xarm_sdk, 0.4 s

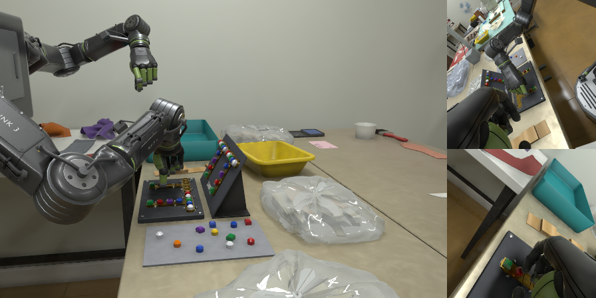R 406 81 782, 0 0 -100, -1 100 0, 11, tips 17 28 106, 17 65 107, 7 44 74, -10 41 65, -21 39 59. L 342 338 998, 0 0 -100, -17 99 0, 17, tips 17 -25 106, 17 -70 108, 6 -44 74, -10 -40 66, -21 -39 59. Base. Camera 420 -847 1098, 15 96 -23, 99 -15 0
right.set_servo_cartesian([406.2, 81.2, 782.3, 179.8, 0.2, -179.5])
right.set_gripper_position(99)
right.move_thumb(17.4, 28.2, 106.5)
right.move_index(17.5, 65.3, 107.5)
right.move_middle(6.5, 43.5, 74.1)
right.move_ring(-10.2, 40.9, 65.2)
right.move_little(-21.4, 39.3, 59.1)
left.set_servo_cartesian([342.1, 337.7, 997.5, 179.7, -0.1, -170.5])
left.set_gripper_position(152)
left.move_thumb(17.0, -24.6, 106.4)
left.move_index(17.1, -69.9, 107.9)
left.move_middle(6.4, -43.5, 73.8)
left.move_ring(-9.9, -40.1, 65.9)
left.move_little(-21.2, -38.9, 59.3)
base.move(0.0, 0.0, 0.0)

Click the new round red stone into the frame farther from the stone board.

right.set_servo_cartesian([405.4, 80.1, 763.5, 180.1, 0.1, -179.5])
right.set_gripper_position(105)
right.move_thumb(17.3, 27.5, 106.0)
right.move_index(17.3, 65.1, 108.2)
right.move_middle(6.5, 43.7, 73.5)
right.move_ring(-10.2, 40.1, 65.8)
right.move_little(-20.9, 39.3, 59.0)
left.set_servo_cartesian([341.3, 338.2, 997.7, 179.7, -0.1, -170.4])
left.set_gripper_position(154)
left.move_index(17.1, -70.1, 107.9)
left.move_middle(6.4, -43.3, 73.7)
left.move_ring(-9.9, -40.1, 66.1)
left.move_little(-21.1, -39.4, 58.6)
base.move(0.1, 0.0, 0.0)
